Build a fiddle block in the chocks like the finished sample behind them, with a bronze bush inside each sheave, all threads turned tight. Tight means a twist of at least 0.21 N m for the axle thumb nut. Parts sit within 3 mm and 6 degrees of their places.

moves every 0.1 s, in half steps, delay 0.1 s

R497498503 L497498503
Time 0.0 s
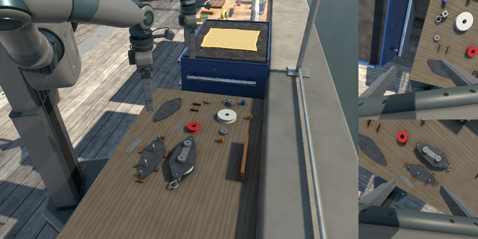C537 R474624438500600500515500401128e418529380 L510632548500600500515500401128e461575617

B501499496
B504496484
B507492469
R500500494 B511489455
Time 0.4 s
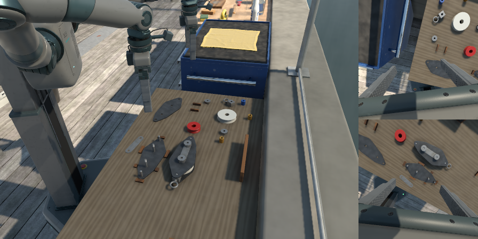C537 R472624433500600500510500401128e414529376 L513632540500600500510500401128e468575610

B514486443
R498500496 L498498496 B516483434
B516481430
B516482429
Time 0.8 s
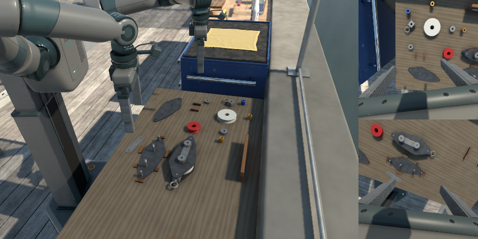C537 R462624405500600500491500400128e394529361 L523632503500600500491500400128e491575581

B515483431
B514484438
L497498506 B512486448
B509490460
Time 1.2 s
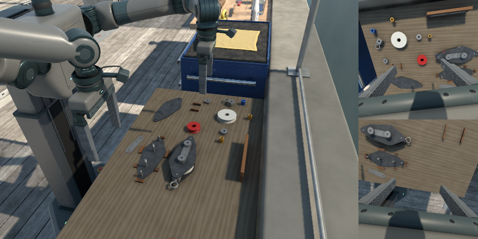C537 R446624381500600501473501404128e371529350 L524632466500600501473501404128e507575549

B506494475
B503498490
hold
hold
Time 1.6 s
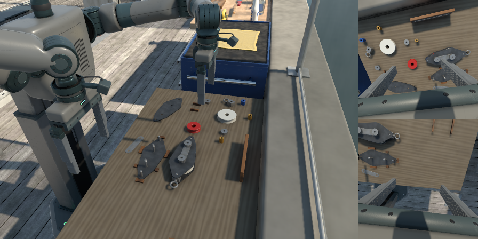C537 R442624376500600500469500405128e366528348 L523632457500600501469500405128e511575541

hold
hold
hold
hold
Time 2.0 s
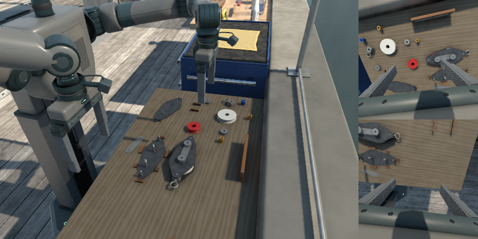C537 R442624375500600500469500405128e366529348 L523632457500600500469500405128e511575540

hold
R496496502 L500500506500500500460
R486498482 L513510512500500500460
R474498454 L532522521500500500460
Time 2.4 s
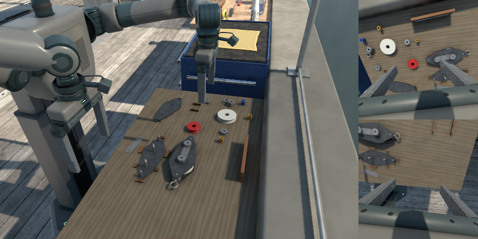C537 R441624375500600500469500405128e365529348 L524632457500600500468500405092e511575541

R457498423 L557540536500498500460
R445498401 L574556549500498500460
R445498403 L588566558500498500481
R451498420 L593568561499498499500
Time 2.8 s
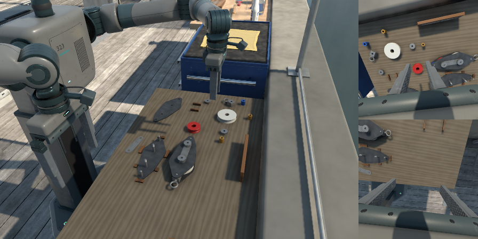C537 R433624360500600501469501405128e351541342 L535641464499600501469500405034e512581545

R469498450 L595568562499496499500
L595570562
L593570561
L596570561501498499500
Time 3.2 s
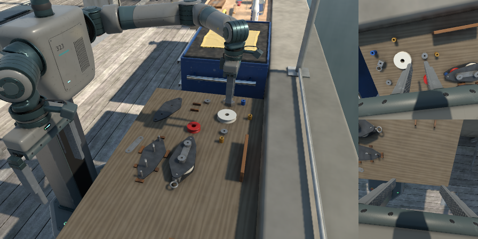C537 R430624354500600501469501405128e346546340 L551653474499600500471500404034e512588549

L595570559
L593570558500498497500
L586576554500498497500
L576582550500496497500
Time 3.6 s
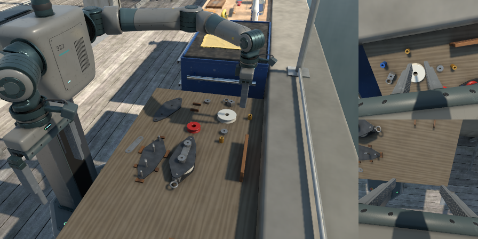C537 R430624354500600500469500405128e346546340 L567665483499600500472500404034e512594548

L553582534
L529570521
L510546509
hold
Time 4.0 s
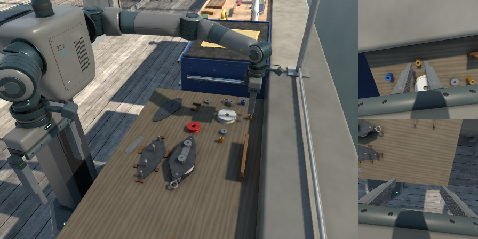C537 R430624354500600500469500405128e346546341 L575677487499600501473500404034e512601545

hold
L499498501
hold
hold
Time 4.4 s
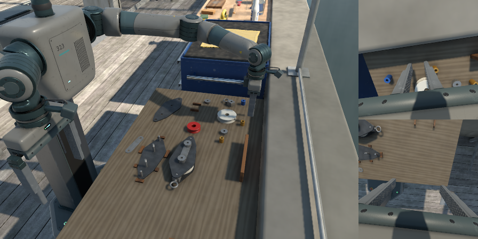C537 R430624354500600500469500405128e346546340 L575678488500600500473500404034e512602545

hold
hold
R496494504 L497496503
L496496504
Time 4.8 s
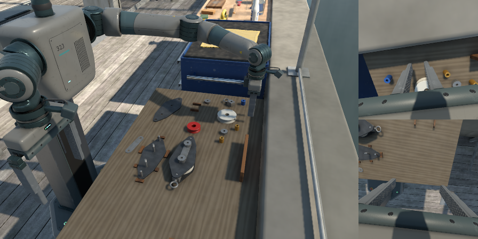C537 R430624354500600500469500405128e346546341 L575678487500600500473500404034e512602545

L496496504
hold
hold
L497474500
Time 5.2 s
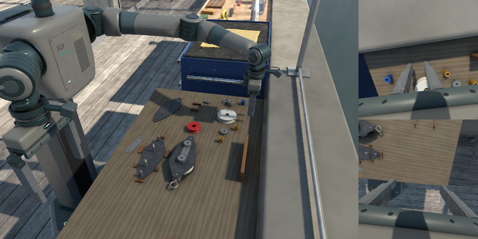C537 R430624354500600500469500405128e346546341 L574678488500600500473500404034e512601545

L491452495
L465444468500496500500
L435458438500490500500
L414486416500482500500
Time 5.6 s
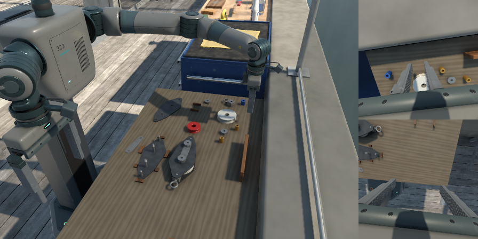C537 R430624354500600500469500405128e346546341 L570671483500600501475501403034e512598546

L412512412500476500500
L432538432499476501500
L457550461499480501500
L481540485
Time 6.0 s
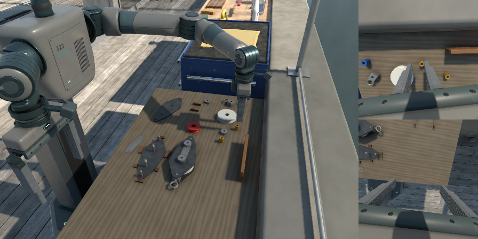C537 R430624354500600500469500405128e346546341 L558675470500600501488501401034e512600542

L491522498
hold
hold
hold
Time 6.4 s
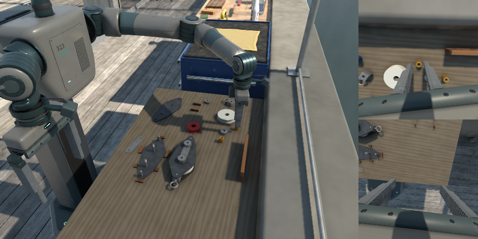C537 R430624354500600500469500405128e346546341 L557678470500600500490500400034e511602541

hold
L499516501
L499532499
L499540499
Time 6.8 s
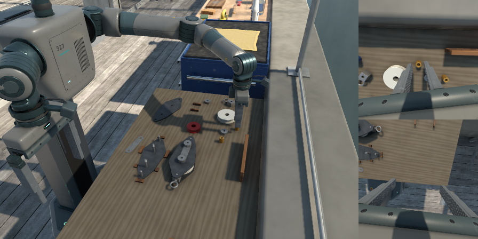C537 R430624354500600500469500405128e346546341 L557680470500600500490500400034e511603541

L499534501
L499522501499500499500
L497510503
hold
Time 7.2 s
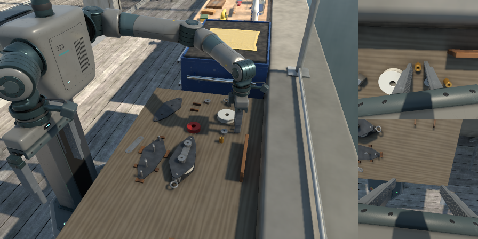C537 R430624354500600500469500405128e346546341 L557685469500600500490500400034e511606541

L497498503500500500466
hold
hold
hold
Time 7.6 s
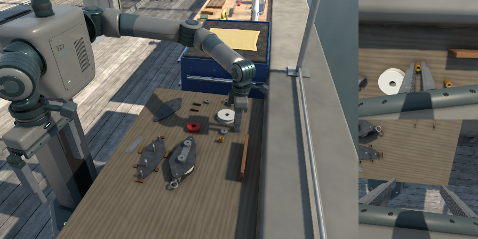C537 R430624354500600500469500405128e346546341 L557685469500600500490500400016e511606541

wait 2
L499476501
L496450502
L477422495
L451412485
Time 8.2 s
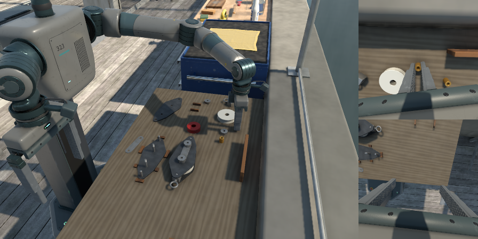C537 R430624354500600500469500405128e346546341 L557681469500600500490500400016e511602542

L418426474
L394450465
L378476459
L372490456
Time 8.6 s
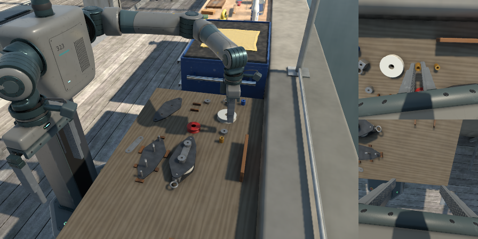C537 R430624354500600500469500405128e346546341 L544669464501600500490500400016e512597544

L371498455e499496480
Re506492503 L369500456e497498473
L369498456
L369498456
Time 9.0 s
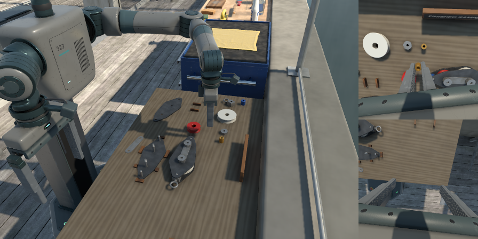C537 R430624354500600500469500405128e346545341 L522669457501600500490500400016e512597541

L369498456
L371498455
L371498455
L371498455
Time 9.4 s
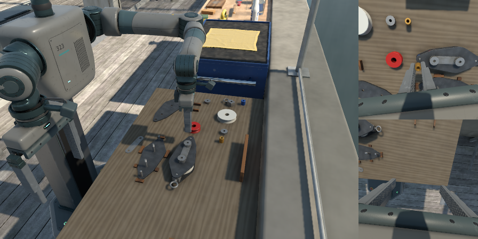C537 R430624354500600500469500405128e346545341 L501669449501600500490500400016e511597532

L369500456
L375502459
L396512465
L425520475
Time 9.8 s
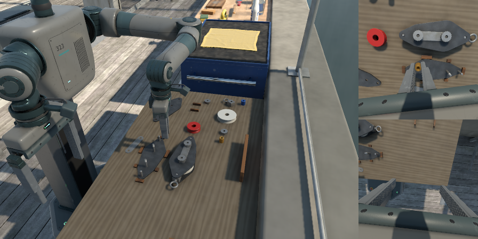C537 R430624354500600500469500405128e346545341 L479669441500600500490500400016e508599520

L457518488
L479510497
hold
hold
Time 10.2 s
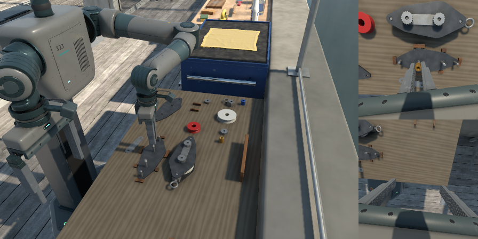C537 R430624354500600500469500405128e346544341 L472672439500600500490500400016e507601516

hold
L500502500
L500508500
L500514500
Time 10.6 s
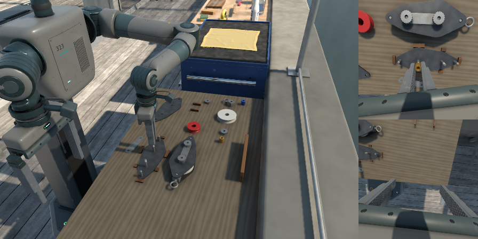C537 R430624354500600500469500405128e346545341 L472673438500600500490500400016e507601516

L499520501
L500532503
L500544503
L500548503
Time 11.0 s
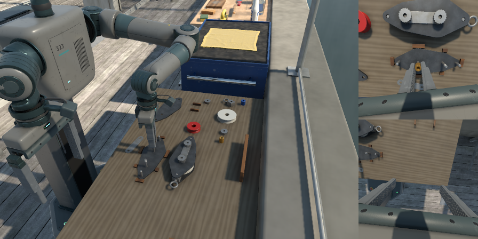C537 R430624354500600500469500405128e346545341 L472678438500600500490500400016e506604516

L499544501
L499528501
hold
hold
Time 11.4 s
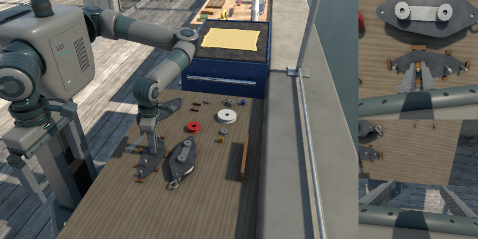C537 R430624354500600500469500405128e346545341 L472684438500600500490500400016e506608516

hold
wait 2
L497500503500500500511
hold
hold
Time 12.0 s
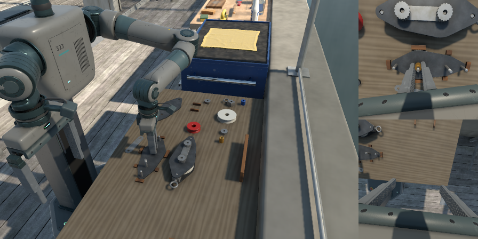C537 R430624354500600500469500405128e346545341 L472684438500600500490500400027e506608516

hold
L499484501
L499462501
L512436511
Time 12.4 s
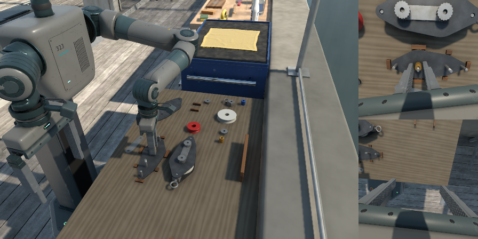C537 R430624354500600500469500405128e346545341 L472682438500600500490500400027e506607516

L532418530
L559424551500500500509
L582446570
L600474583
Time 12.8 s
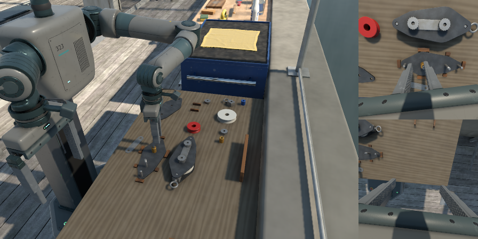C537 R430624354500600500469500405128e346545341 L480670445500600500490500400036e509599525

L609488589
L610496590
L610498590
L609500591
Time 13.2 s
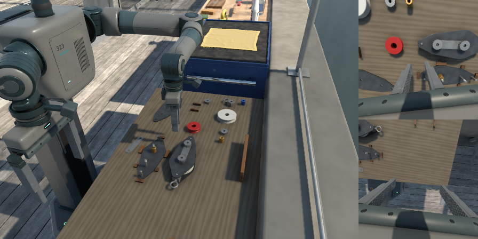C537 R430624354500600500469500405128e346545341 L499669459500600500490500400036e512598543

L609500591
L609498591
L610498590
L610498590
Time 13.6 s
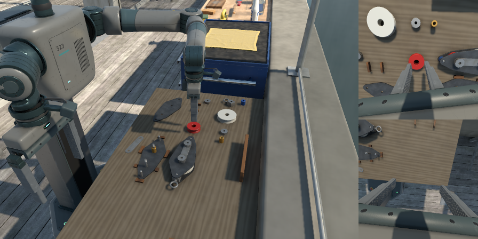C537 R430624354500600500469500405128e346545341 L517669474499600500490500400036e512597559

L610498590
L607498590
L609498591e492492547
L610500590e491494543
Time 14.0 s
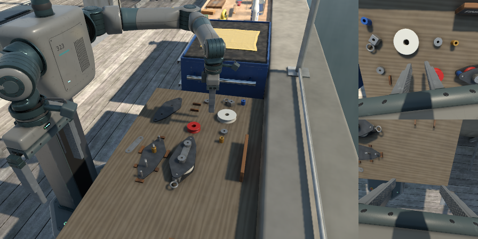C537 R430624354500600500469500405128e346545341 L536669489499600500490500400036e510597570

L610498590e492492536
L610498590
L609498591
L609504589
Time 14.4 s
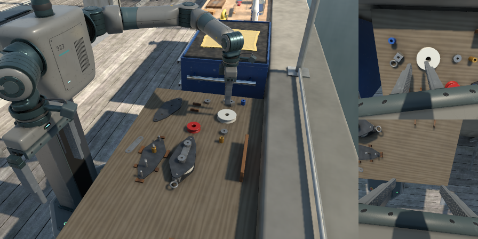C537 R430624354500600500469500405128e346545341 L555669503499600500490500400036e509596575

L606514589
L588530575
L559548551
L530548527
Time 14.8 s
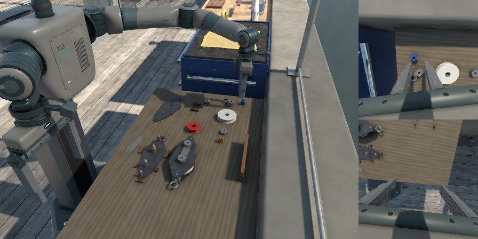C537 R430624354500600500469500405128e346545341 L571674516499600500490500400036e509598574

L512534511
hold
hold
hold
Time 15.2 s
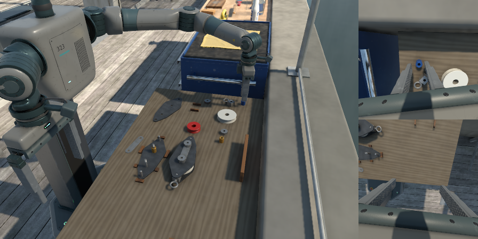C537 R430624354500600500469500405128e346545341 L572678517500600500490500400036e509600574

hold
L499516499
L497530497
L497540497
L497534500
